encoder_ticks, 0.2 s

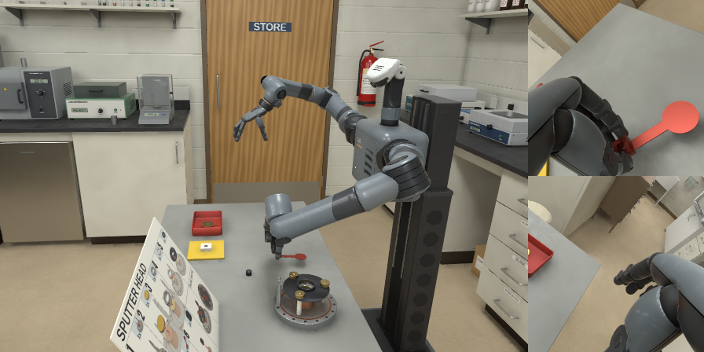R joints 72 101 -50 111 -89 71 -147, 521 -272 290, 0 -1 -100, 100 0 0, 96, tips 17 -13 122, 29 106 123, 6 107 125, -18 107 121. L joints 72 88 -98 100 -38 52 85, 471 235 45, 1 -1 -100, 3 100 -1, 15, tips 16 -27 124, 24 -58 125, 6 -58 124, -13 -42 57. Torso joints 559. Base. Camera 636 1342 681, -10 -94 -33, -99 10 2
2865,3196,1477,3309,1041,2854,376,96,17,-13,122,29,106,123,6,107,125,-18,107,121,2869,3050,937,3189,1612,2637,3021,15,16,-27,124,24,-58,125,6,-58,124,-13,-42,57,559,0,0,2048

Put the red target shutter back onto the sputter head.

2865,3196,1477,3310,1041,2854,377,96,17,-13,122,29,106,124,6,107,125,-18,107,121,2871,3070,943,3180,1619,2663,3010,0,18,-42,121,24,-50,122,6,-52,122,-13,-41,57,559,0,0,2048
